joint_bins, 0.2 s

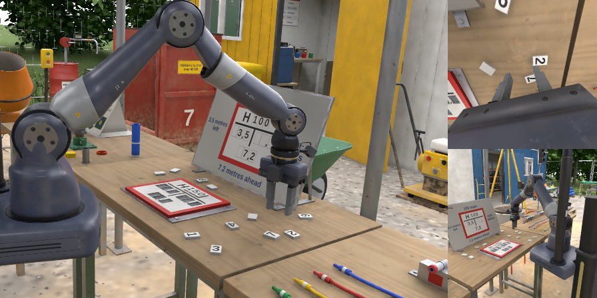R joints 5 54 68 1 58 -36, 605 -49 64, 0 1 -100, 50 -87 -1, 45. Torso joints 516. Base. Camera 70 -1060 486, 34 91 -24, 94 -34 6

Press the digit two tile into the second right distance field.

137 137 113 127 134 151 104 128 128 128 128
